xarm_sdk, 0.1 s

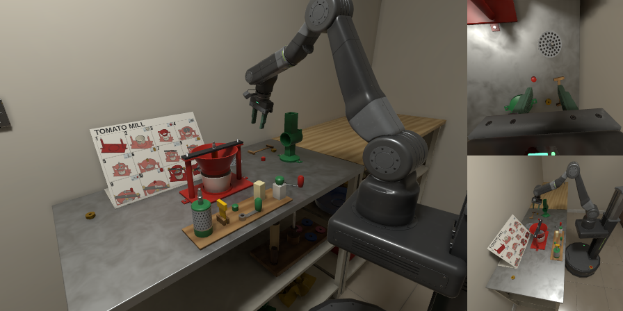R 648 -165 193, 24 -3 -97, 95 -19 24, 51. Base. Camera -53 730 475, 65 -67 -36, -73 -68 -4
arm.set_servo_cartesian([647.8, -164.6, 193.2, 166.0, -1.0, 78.7])
arm.set_gripper_position(390)
base.move(0.0, 0.0, 0.0)

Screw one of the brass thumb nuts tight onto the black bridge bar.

arm.set_servo_cartesian([652.5, -211.9, 171.4, 169.6, -0.5, 78.2])
base.move(0.0, -0.1, 0.0)
